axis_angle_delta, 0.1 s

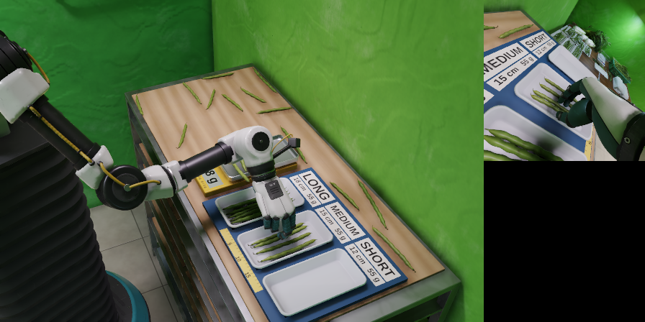R 380 -612 46, 0 0 -100, -29 -96 0, 16, tips 15 32 125, 24 62 126, 7 62 126, -10 40 63, -21 39 57. Base. Camera -278 -1133 966, 54 54 -65, 70 -71 0

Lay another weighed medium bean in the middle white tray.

position: 0.0 0.0 0.0; gripper: 1.7; thumb: 0.0 -0.1 0.0; index: 0.0 0.0 0.0; middle: 0.0 0.0 0.0; ring: 0.0 0.0 0.1; little: 0.0 0.0 0.1
base: 0.0 0.0 0.0
